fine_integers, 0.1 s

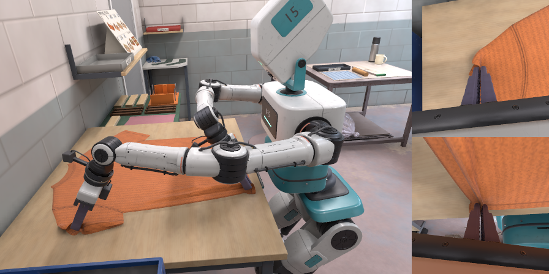R 254 177 146, -47 18 -87, -34 -94 -1, 4. L 760 302 146, 50 0 -86, 0 -100 0, 4. Base. Camera 407 942 694, -3 -90 -43, -100 6 -5
25412,17740,14635,-28984,5091,7727,428,75990,30244,14646,30322,24,8202,365,0,0,0

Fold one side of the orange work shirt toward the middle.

25258,17462,14693,-29092,4901,7540,609,75984,29785,15443,30323,-196,8257,578,-24,-2,0
